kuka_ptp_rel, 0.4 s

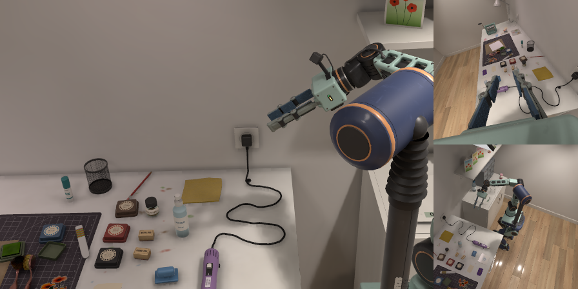R joints -32 -7 -10 109 -122 -64 -86, 353 353 440, 2 84 -54, 100 -3 -1, 40. Torso joints 239. Camera -902 377 1176, 84 9 -54, 6 -100 -8

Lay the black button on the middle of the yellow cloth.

PTP_REL {A1 1.76, A2 12.22, A3 -1.27, A4 -2.73, A5 3.70, A6 2.44, A7 -9.83}
